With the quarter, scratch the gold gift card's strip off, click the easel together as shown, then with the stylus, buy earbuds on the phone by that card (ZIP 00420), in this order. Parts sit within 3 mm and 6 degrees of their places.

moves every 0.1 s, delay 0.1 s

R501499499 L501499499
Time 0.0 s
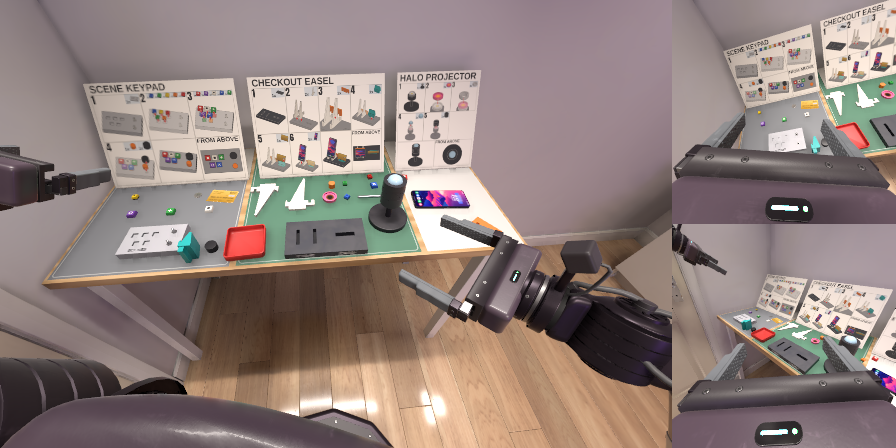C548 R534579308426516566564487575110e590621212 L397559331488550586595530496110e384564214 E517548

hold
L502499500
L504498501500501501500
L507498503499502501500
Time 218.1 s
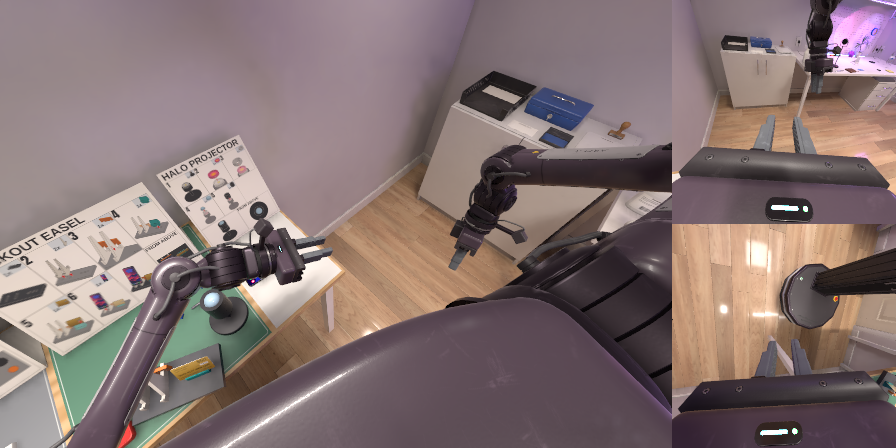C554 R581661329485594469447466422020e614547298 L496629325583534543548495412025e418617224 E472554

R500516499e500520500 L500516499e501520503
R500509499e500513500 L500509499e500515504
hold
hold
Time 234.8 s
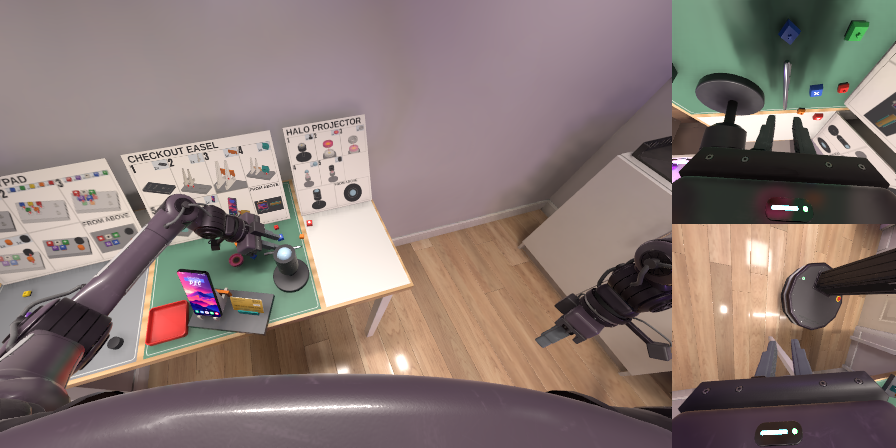C554 R618659281472594480417466456020e633545238 L457676353560578518478494597024e402602268 E500554

hold
L497500498500499501500
hold
L499500499500500500500
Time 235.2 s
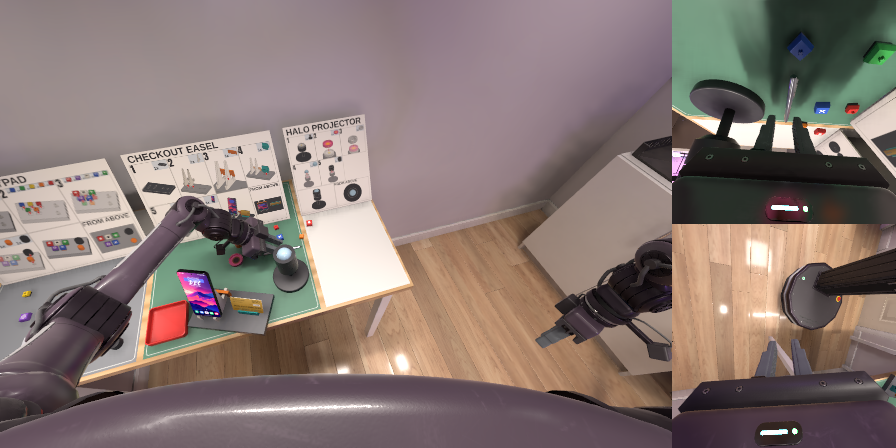C554 R618659281472594480417466456020e632545238 L458681353560579515475500597024e407602272 E500554

hold
hold
hold
hold
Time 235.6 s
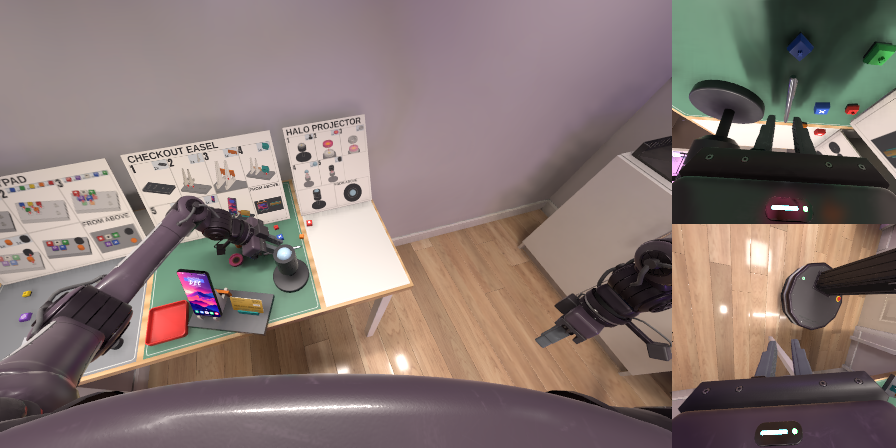C554 R618660281472594480417466456020e632545238 L458681353560579515475500597024e407602273 E500554

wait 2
L496505500
L494512502
L496513502500499500500
L497511500
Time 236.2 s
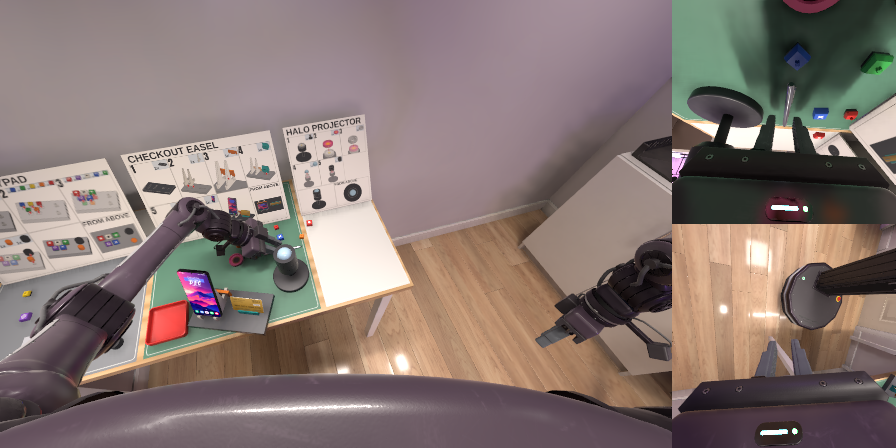C554 R618659281472594480417466456020e633545238 L457684354560579515475500597024e408602274 E500554

L498506498
hold
hold
L499500499500500500476
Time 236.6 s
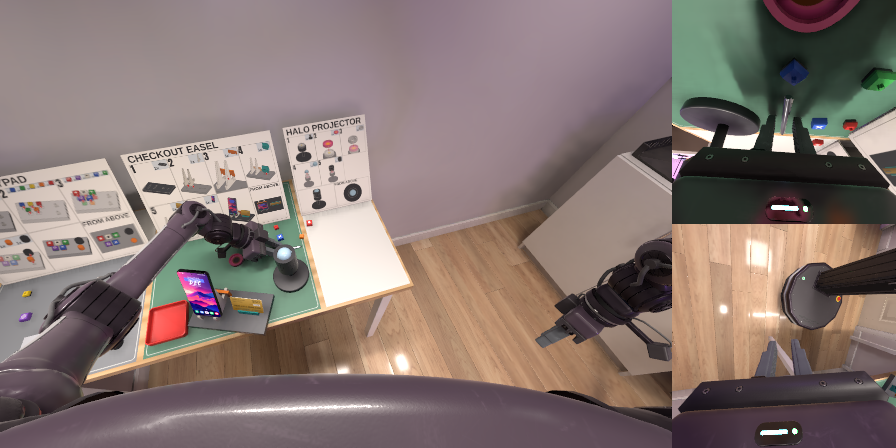C554 R618659281472594480417466456020e633545238 L456687354559579516474500597024e410602275 E500554

hold
L500499499
hold
hold
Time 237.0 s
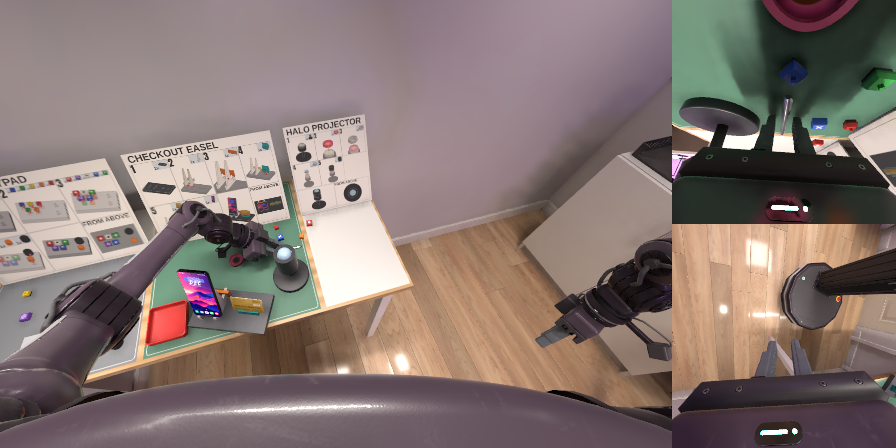C554 R618659281472594480417466456020e633545238 L456687354559579516474500597016e410602275 E500554

hold
hold
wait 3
L499483499
L499467498500499500500
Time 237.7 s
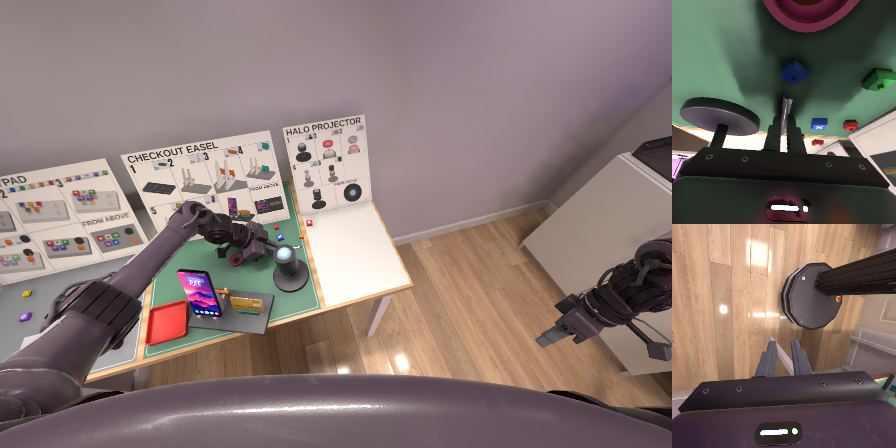C554 R618659281472594480417466456020e633545238 L456687354559579516474500597008e410602275 E500554

L499457495499497499500
L500451492497495497500
L500448490496494496500
L500449488495493496500
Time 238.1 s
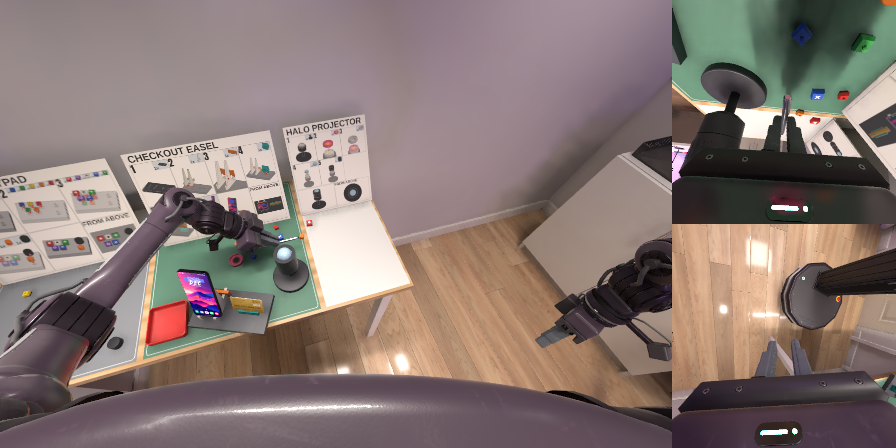C554 R618659281472594480417466456020e633545238 L456669352560578517470502595008e402601269 E500554

L501450483494491495500e478488486
L502453476493489493500e471481481
L504459467491487491500e473484473
L505466460490485490500
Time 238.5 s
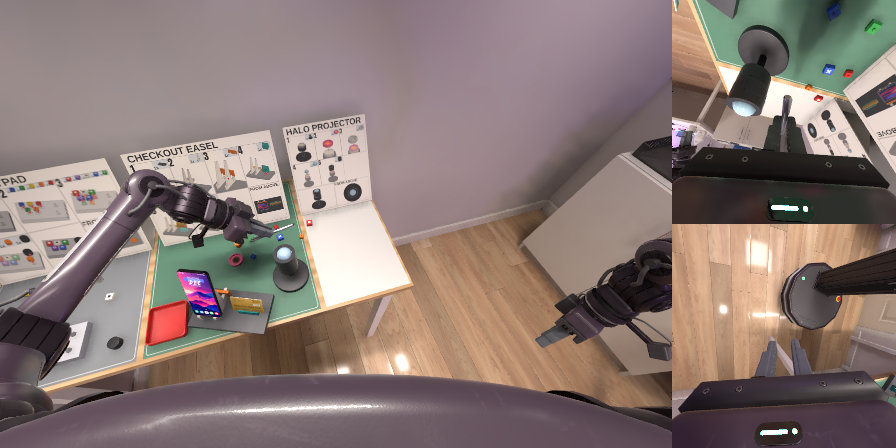C554 R618659281472594480417465456020e632545238 L457647345562576519457513589008e391595261 E500554

L505476455488484490500e484497458
L505485453488483489500e487497454
L503494454488484489500e489494452
L502501457488485490500
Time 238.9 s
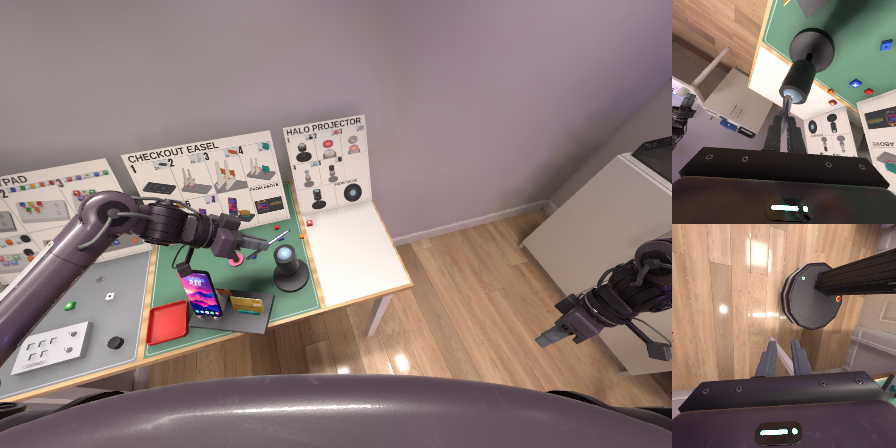C554 R618659281472594480417466456020e633545238 L459636329567571523442531575008e383592242 E500554

L501506458488486490500e502500450
L499511456488486489500e514511443
L496516454487485488500e520509439
L492520454486485488500e522501441
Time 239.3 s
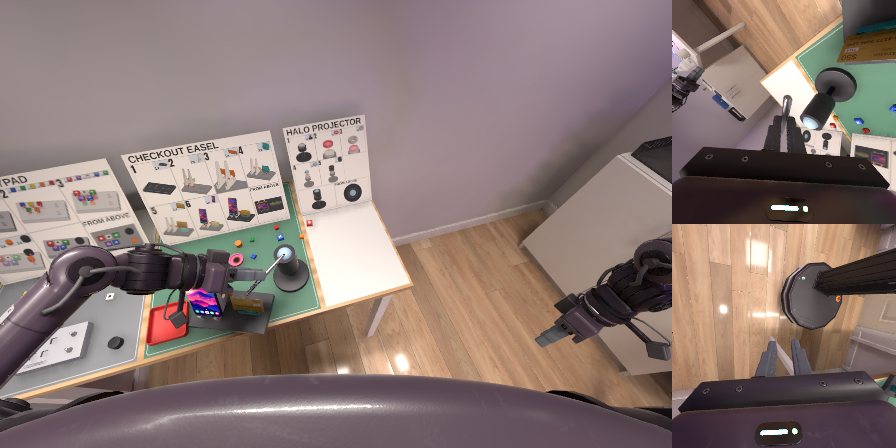C554 R618660281472594480417466456020e633545239 L460638308573563527433556549008e384592219 E500554

L488523455486485489500
L484526457485486488500
L480528461485487488500
L473528467486487488500
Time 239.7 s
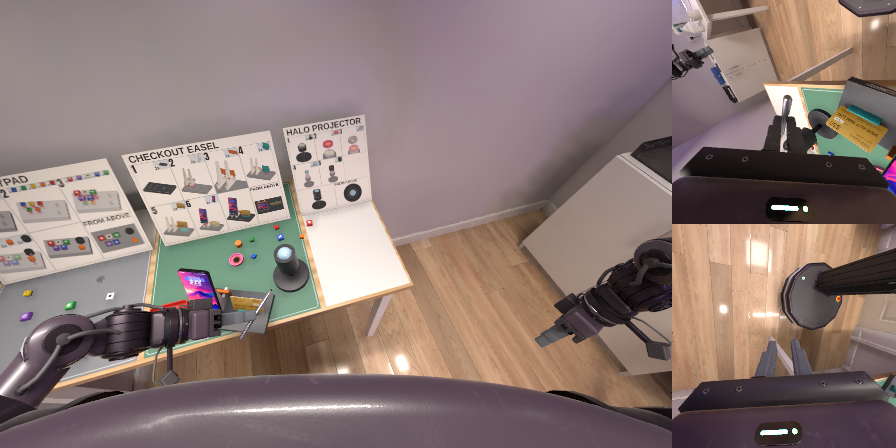C554 R618660282472594480417466456020e633546239 L455648289577556532437576519008e394590195 E500554

L467527472486488488500
L461525479487490489500
L456521487488491490500
L451516495490492491500
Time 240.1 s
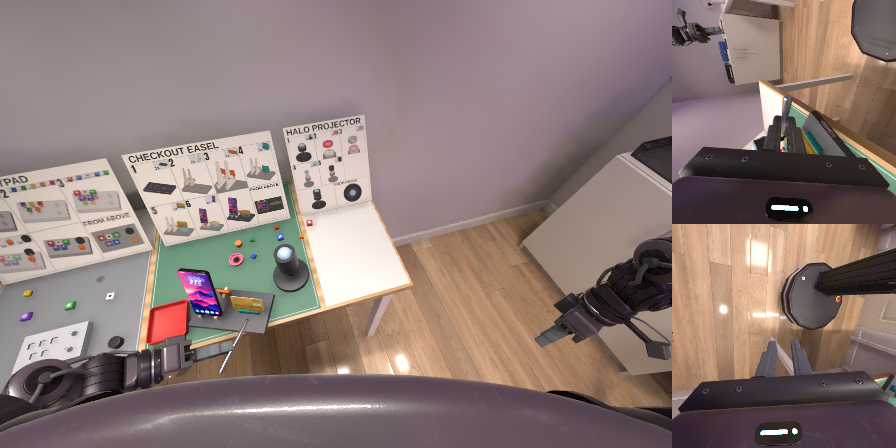C554 R618660282472594480417466456020e633546239 L441660276580548535451587492008e397588189 E500554

L450513502492494493500
L453510508493495495500e476495530
L461507512494496496500
L476506515497498498500
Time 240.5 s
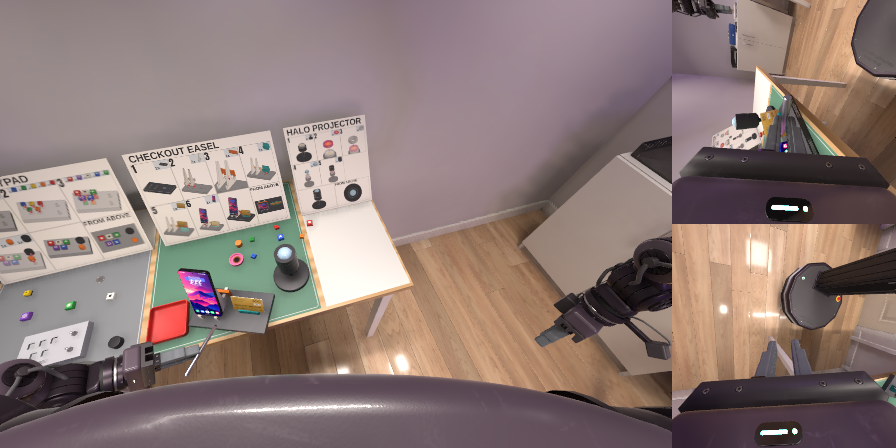C554 R618660282472594480417466456020e633546239 L420666277582543538464590475008e390587199 E500554

L490506515499499499500
L497503508
hold
hold
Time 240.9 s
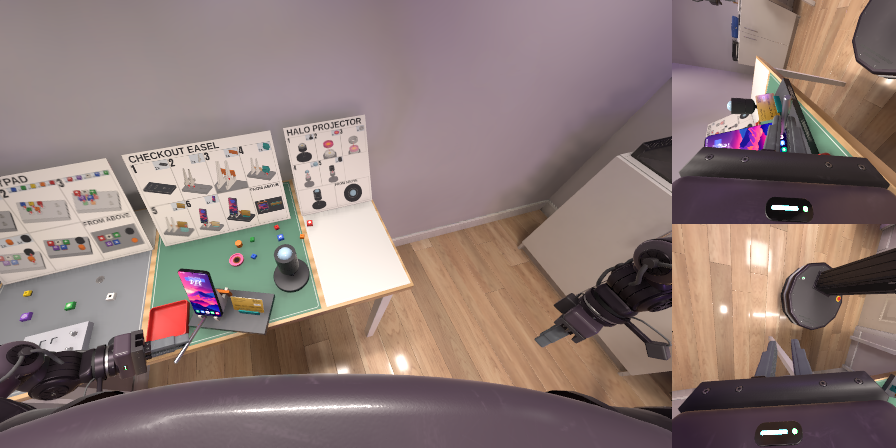C554 R618660281472594480417466456020e633546239 L413668282582543538467590472008e386588207 E500554

L501500499
hold
hold
hold
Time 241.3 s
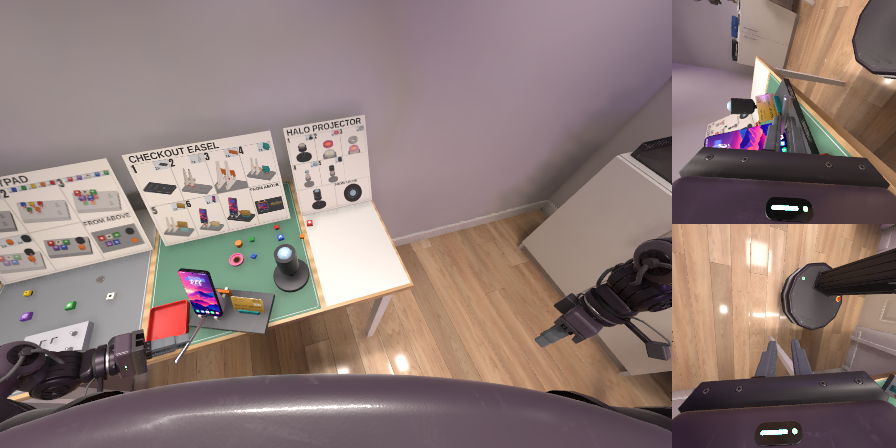C554 R618660281472594480417466456020e633546239 L413669282582543538466590472008e386588207 E500554

hold
L500500502
L500500505
L500501506
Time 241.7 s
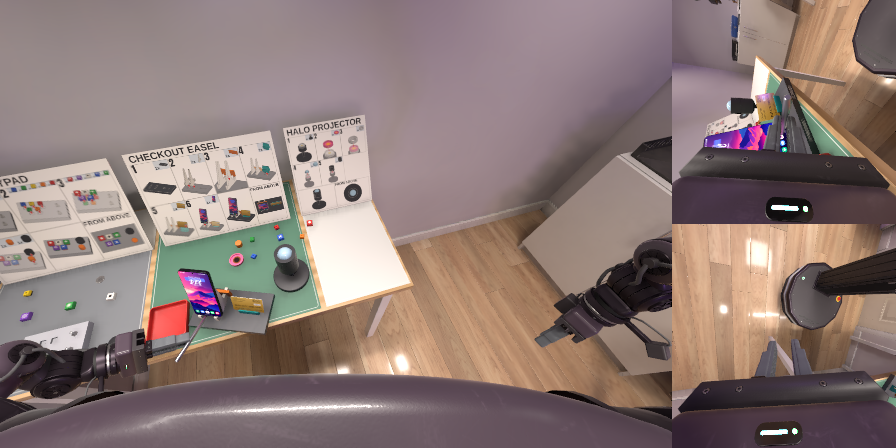C554 R618660281472594480417466456020e633546239 L414669283582543538466590472008e386588208 E500554

L500502506
hold
L500500501
hold
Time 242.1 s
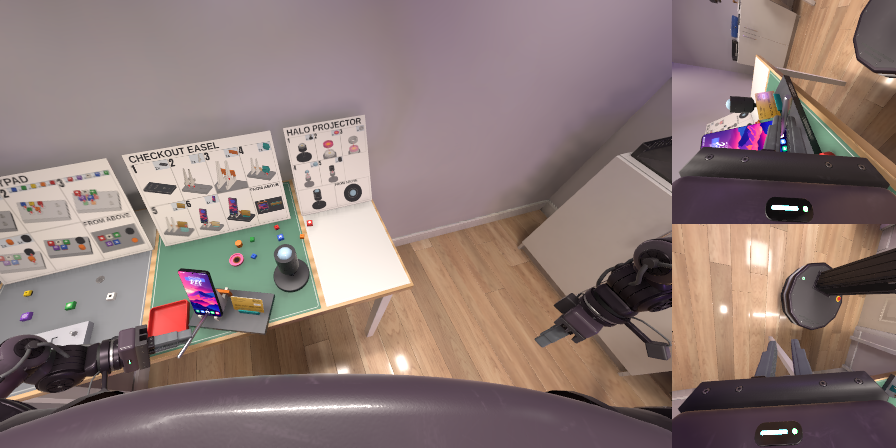C554 R618660282472594480417466456020e633546239 L414669285582543538466590472008e385589210 E500554

hold
L500498498
L499497495
hold
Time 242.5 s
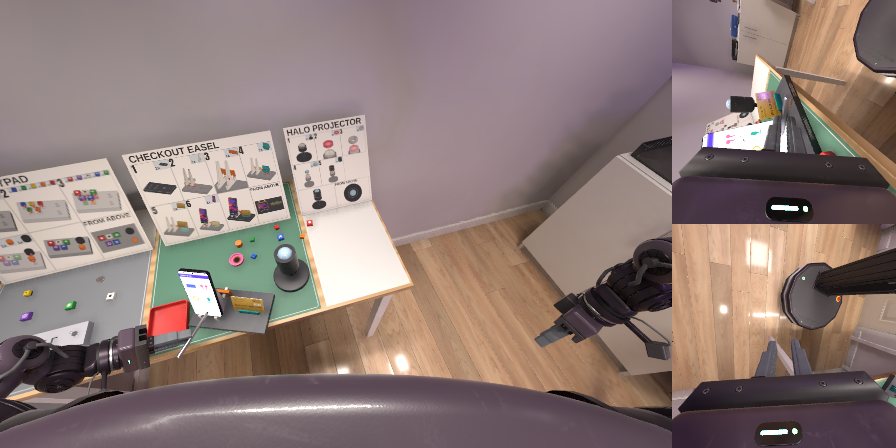C554 R618660281472594480417466456020e633546239 L414669285582543538466590472008e386589209 E500554

L500499497
hold
hold
L504480506
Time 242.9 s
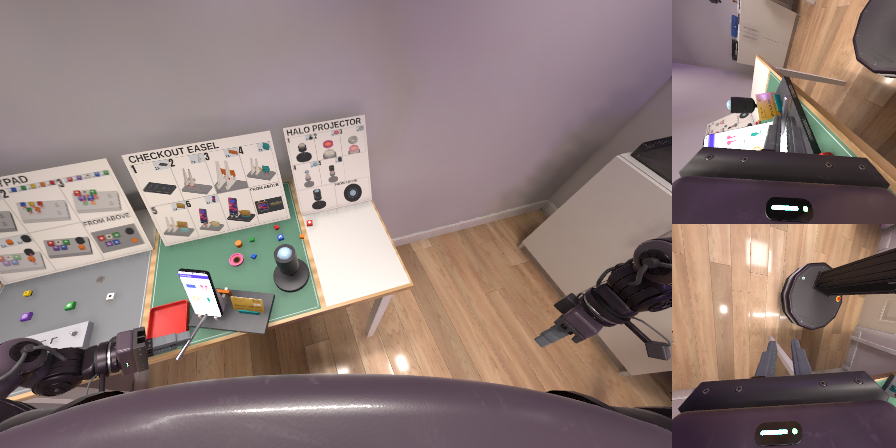C554 R618660281472594480417466456020e633546239 L414669284582543538466590472008e386589208 E500554

L509461513
L511455514
L510458514
L506475511
